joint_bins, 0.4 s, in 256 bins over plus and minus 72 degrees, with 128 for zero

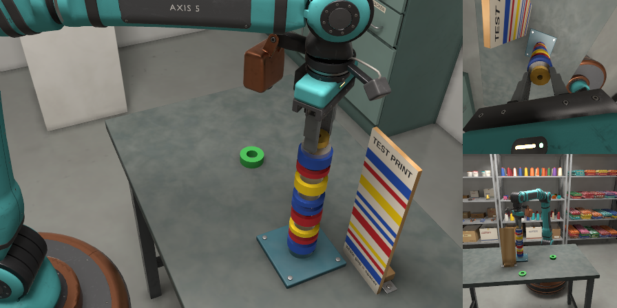R joints 37 4 85 0 90 -151, 566 -387 296, 0 0 -100, -92 -40 0, 37. Camera 119 -851 812, 39 64 -66, 85 -52 1

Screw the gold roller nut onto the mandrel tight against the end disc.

128 128 128 128 128 139 0
